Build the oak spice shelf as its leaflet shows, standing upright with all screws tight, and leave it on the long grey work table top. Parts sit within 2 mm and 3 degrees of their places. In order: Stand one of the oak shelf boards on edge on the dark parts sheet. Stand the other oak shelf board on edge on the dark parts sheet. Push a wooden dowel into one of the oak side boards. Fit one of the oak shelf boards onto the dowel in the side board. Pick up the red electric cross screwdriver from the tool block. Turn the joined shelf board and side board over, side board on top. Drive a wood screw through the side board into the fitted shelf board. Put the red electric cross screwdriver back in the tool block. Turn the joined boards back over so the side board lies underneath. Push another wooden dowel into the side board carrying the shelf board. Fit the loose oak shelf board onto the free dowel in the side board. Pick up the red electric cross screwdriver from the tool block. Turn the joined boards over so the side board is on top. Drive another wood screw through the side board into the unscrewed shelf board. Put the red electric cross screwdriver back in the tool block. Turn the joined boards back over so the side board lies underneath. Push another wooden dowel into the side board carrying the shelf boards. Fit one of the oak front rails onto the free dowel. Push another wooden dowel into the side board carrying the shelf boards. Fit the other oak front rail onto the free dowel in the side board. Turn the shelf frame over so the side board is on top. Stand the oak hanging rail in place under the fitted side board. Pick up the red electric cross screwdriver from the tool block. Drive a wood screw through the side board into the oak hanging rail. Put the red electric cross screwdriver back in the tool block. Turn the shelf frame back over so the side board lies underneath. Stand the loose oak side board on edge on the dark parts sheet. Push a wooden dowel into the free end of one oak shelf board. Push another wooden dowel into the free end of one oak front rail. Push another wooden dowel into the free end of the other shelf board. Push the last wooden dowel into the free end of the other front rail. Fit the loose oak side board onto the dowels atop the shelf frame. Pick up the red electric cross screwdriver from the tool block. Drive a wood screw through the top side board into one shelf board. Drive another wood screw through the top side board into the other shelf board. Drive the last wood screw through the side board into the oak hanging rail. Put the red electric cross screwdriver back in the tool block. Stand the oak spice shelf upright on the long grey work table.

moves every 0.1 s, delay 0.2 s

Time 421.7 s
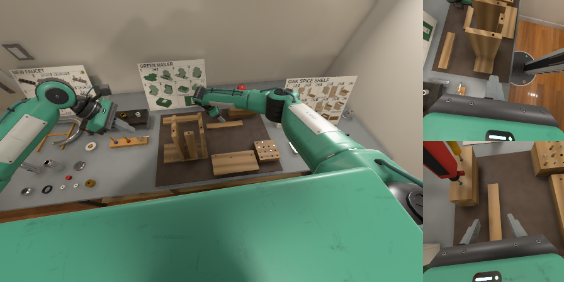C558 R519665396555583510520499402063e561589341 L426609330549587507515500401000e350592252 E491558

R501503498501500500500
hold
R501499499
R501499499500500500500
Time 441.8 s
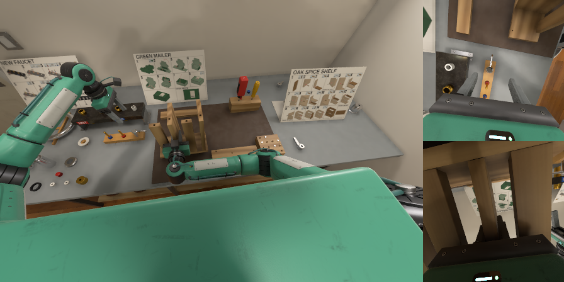C558 R459638351484514598401503483018e560632308 L396626364517598503515500401072e360591275 E491558

R506483505508487480500e522475525
R508485506509487480500e523473525
R511486508510487480500e525471523
R513488509511487480500e527470521
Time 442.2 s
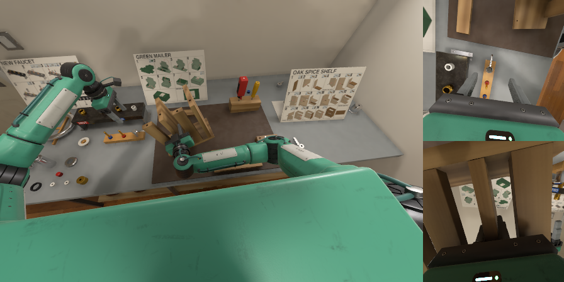C558 R460630352470513594411531467018e568623318 L396626364517598503515500401072e360591275 E491558

R514491510512488481500e528468519
R516493511512488482500e528467517
R518494513513488482500e529467514
R519495514514488482500e529467511
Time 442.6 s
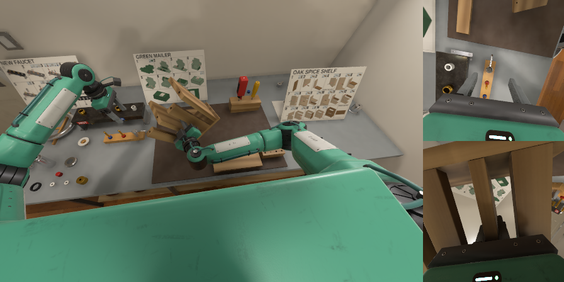C558 R465626357455510589432560458018e580611327 L396626364517598503515500401072e360591275 E491558

R519495514515488483500e528467508
R520496514516488484500e527468506
R521496515517489485500e526470504
R522496515517489486500e525473501
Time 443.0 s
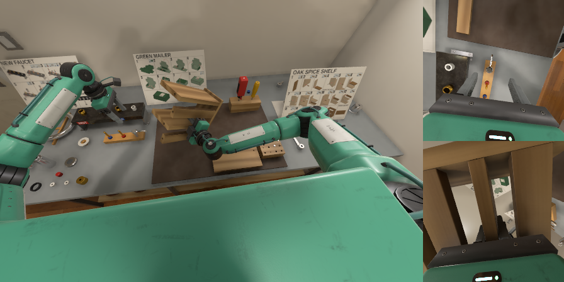C558 R472625363440508580458582461018e593597332 L396626364517598503515500401072e359591275 E491558

R522495515518489486500e523475499
R523496516518490487500e522478497
R522496516519490488500e520481496
R521496515520490489500e516484496
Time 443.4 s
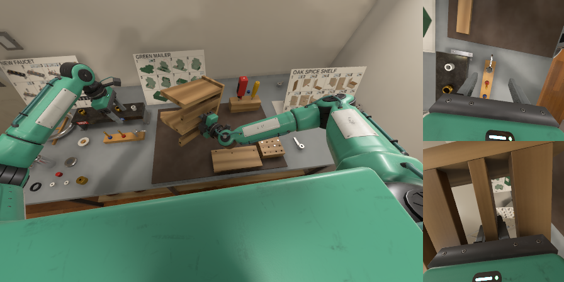C558 R480625369428503569483596478018e604585332 L395626364517598503515500401072e359591274 E491558

R520495514520490489500e514486496
R520496513520491490500e511487497
R520495513521491491500e507488499
R518496511521491492500e502487502
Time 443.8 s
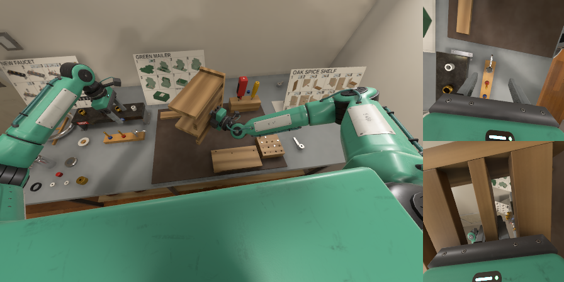C558 R488625376417499556502600506018e612578330 L395626364517598503515500401072e359591274 E491558

R516495511521491493500
R514495509521491494500
R512495508522491494500
R510495506522492495500
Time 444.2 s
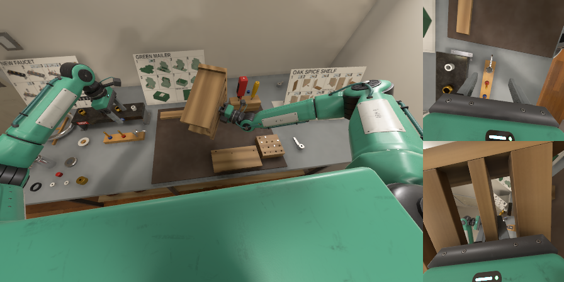C558 R496625381409494542511592538018e615571330 L395626364517598503515500401072e359591274 E491558

R507496504521492496500
R505496501521492497500
R503496499522491498500e492504504
R501496498522492499500e492509503
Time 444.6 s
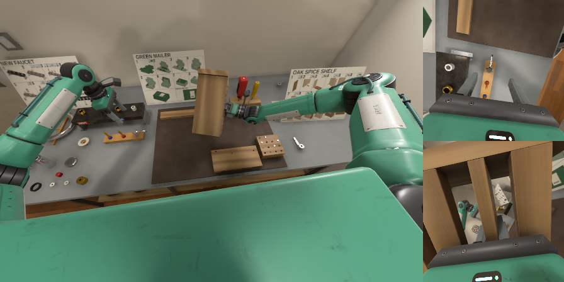C558 R501624384404491526511573568018e613568332 L395626364517598503515500401072e359591274 E491558

R501497497521492500500
R500498496521492500500
R499500496521492501500
R499502496521493502500
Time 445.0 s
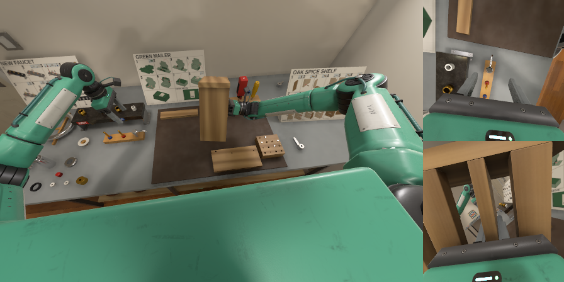C558 R502624384401488508502544590018e610570333 L395626364517598503515500401072e359591274 E491558

R499506496519493502500
R500508497517494502500
R499511497510496501500
R500514498504498501500
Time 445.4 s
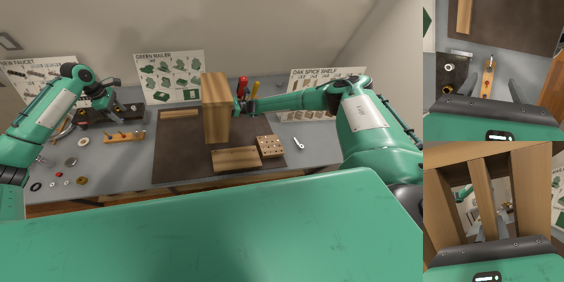C558 R502627383401486491490511599018e604573335 L395626364517598503515500401072e359591274 E491558

R499514498
R500511498
R500506498
R500503498
